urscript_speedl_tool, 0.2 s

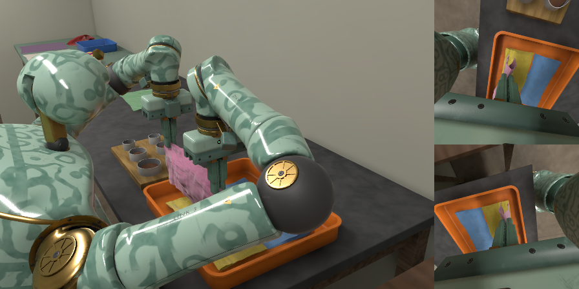R -14 399 676, 0 100 0, -87 0 -49, 2. L -130 397 899, -1 100 0, 88 2 48, 2. Base. Camera 606, -2 41 91, 100 4 0

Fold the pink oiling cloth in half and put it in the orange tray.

speedl(in_tool([-0.010, 0.005, 0.036, -0.05, 0.01, 0.00]), a=5) # right
rq_move(246) # right
speedl(in_tool([0.009, -0.004, 0.034, 0.04, -0.02, 0.00]), a=5) # left
rq_move(247) # left
set_base([0.000, 0.000, 0.00])
